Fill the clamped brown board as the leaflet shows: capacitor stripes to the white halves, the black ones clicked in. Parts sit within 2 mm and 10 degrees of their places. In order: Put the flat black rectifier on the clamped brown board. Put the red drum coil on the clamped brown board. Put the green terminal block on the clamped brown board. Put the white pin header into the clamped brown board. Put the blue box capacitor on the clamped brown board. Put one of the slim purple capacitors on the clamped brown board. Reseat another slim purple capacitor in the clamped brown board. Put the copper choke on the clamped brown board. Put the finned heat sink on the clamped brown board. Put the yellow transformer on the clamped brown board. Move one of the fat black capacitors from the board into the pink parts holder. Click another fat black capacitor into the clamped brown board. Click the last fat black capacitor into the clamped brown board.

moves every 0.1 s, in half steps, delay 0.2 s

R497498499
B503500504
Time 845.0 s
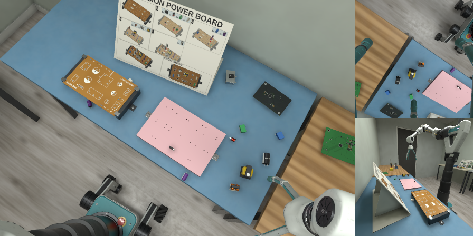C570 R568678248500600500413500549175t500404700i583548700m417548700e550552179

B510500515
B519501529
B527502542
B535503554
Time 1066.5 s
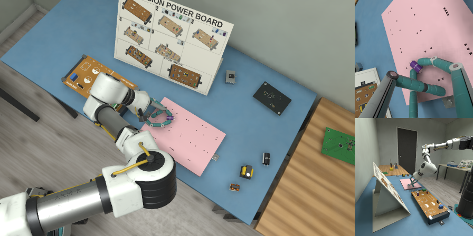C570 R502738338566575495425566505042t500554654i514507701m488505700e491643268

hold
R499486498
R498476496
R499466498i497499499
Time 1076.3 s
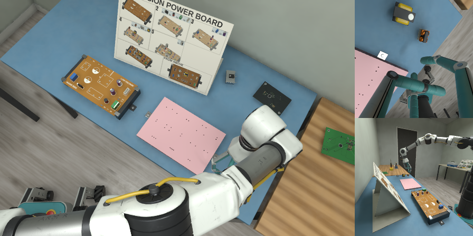C570 R552723280490597477464475410052t500554654i519511700m481511699e496610246

hold
hold
hold
R495496498499500498500
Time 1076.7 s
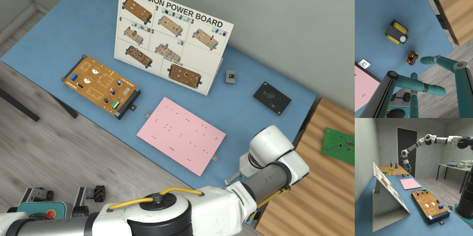C570 R559728275496598479482479404052t500554654i519511700m481511699e496611244

hold
hold
Ri506504499m494503500
hold
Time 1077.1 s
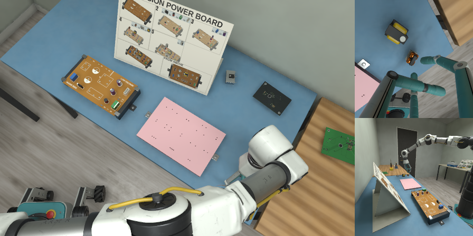C570 R559728275496598479482478404052t500554654i519511700m481511699e496611244

hold
Ri502501500
hold
hold
hold
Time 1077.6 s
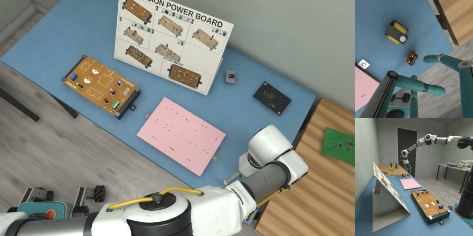C570 R559727275496598479482478404061t500554654i525515699m475514699e496611244

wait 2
R496510495513498498500
R494524492525498497500
R493534490535500494500
R494536487535500494500
R497536493524500495500
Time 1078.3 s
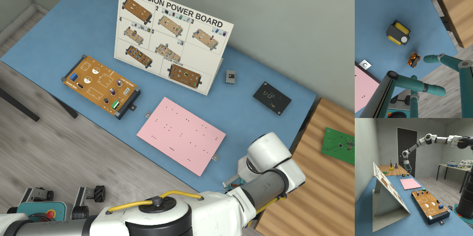C570 R558731275497599490482489402061t500554654i525515699m475514699e495608241

R500532500
R500522504
hold
hold
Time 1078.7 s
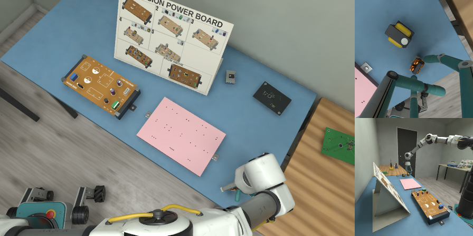C570 R559738275499600500482500402061t500554654i525515699m475514699e496609238

hold
hold
Ri497498500m503498500
hold
Rm503498500
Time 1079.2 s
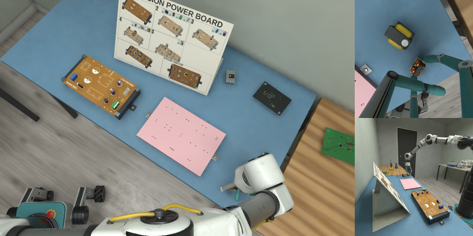C570 R559738275499600500482500402061t500554654i525514699m476514699e496609238

Ri497498500m503498500
Rm503498500
Ri497498500m503498500
Ri497498500m503499500
Rm503499500
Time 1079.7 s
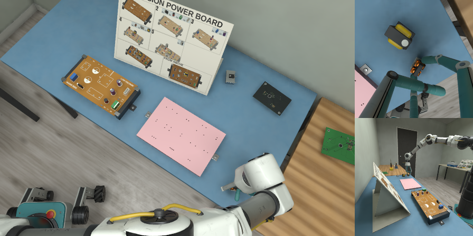C570 R559738275499600500482500402054t500554654i520512699m480511699e496609238

Ri497499501m504499500
Ri497500501m504499500
Ri496500500m505499499
Ri494500499
Ri493500498m506499498
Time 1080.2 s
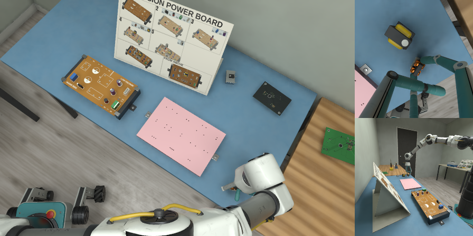C570 R559738275499600500482500402052t500554654i520511701m481510700e496609238

R497496499
R496486497
R495474498
R496464497
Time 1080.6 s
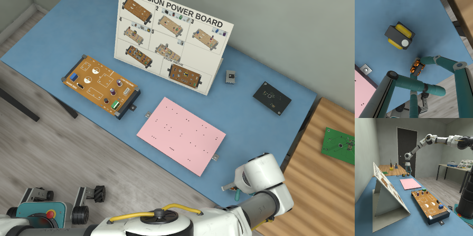C570 R559738275499600500482500402052t500554654i519511700m482510700e496609238

R497456499
R497436499
R497412499
R497394499
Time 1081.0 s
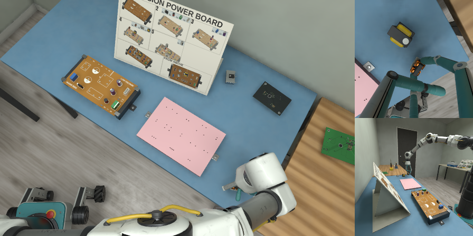C570 R559732275500600500482500402052t500554654i519511700m482510700e495604237

R496396497
R496426497
hold
hold
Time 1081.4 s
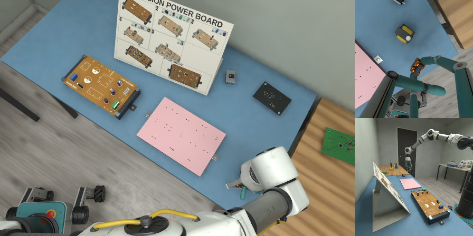C570 R559715275500600500482500402052t500554654i519511700m482510700e491593235

R497496499
hold
B500500501
B502501507
